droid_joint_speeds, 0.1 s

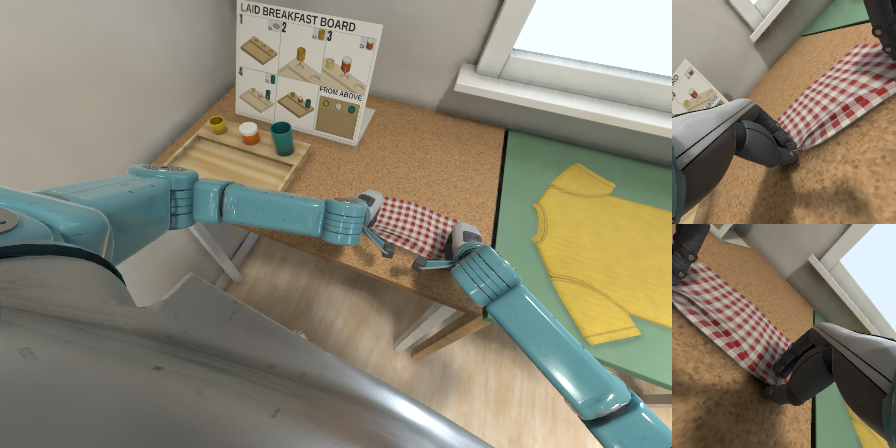R joints 36 21 -63 103 -2 -75 62, 482 -60 19, 13 1 -99, 99 7 13, 22, tips 14 15 125, 21 53 126, 4 52 126. L joints 47 35 -77 110 3 -77 82, 473 132 18, 14 1 -99, -99 -7 -14, 0, tips 14 -34 126, 21 -48 125, 4 -50 126. Torso joints 330. Base. Head 28 57. Camera 119 32 572, 48 25 -84, 47 -88 0

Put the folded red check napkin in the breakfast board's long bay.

[0.01, -0.01, 0.01, -0.02, 0.01, 0.01, -0.01, 0.90, 0.000, 0.000, 0.000, 0.000, -0.024, -0.007, 0.000, -0.018, 0.001, 0.00, 0.00, 0.00, 0.01, 0.00, 0.00, 0.00, 1.00, -0.001, -0.014, -0.006, 0.000, 0.000, 0.000, 0.000, 0.000, 0.000, 0.000, 0.000, 0.000, 0.00, 0.00, 0.00]
